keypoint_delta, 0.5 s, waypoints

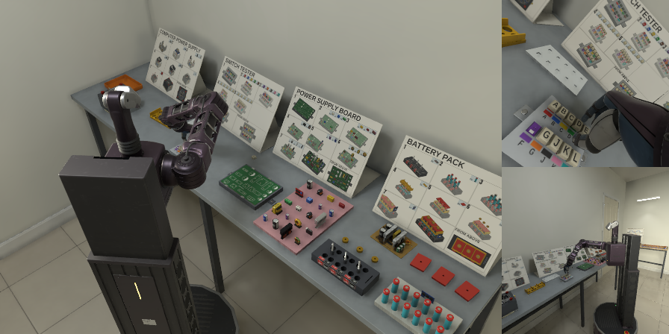R -330 1151 1581, -6 100 -5, 74 8 67, 12, tips 13 22 104, 13 57 105, 5 37 62, -8 34 55, -18 33 50. Base. Camera 1210, -4 64 77, 100 6 0

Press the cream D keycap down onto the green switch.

R501503500490496490496500495t500500500i500499500m500500499r500500499l500500500 B500500500
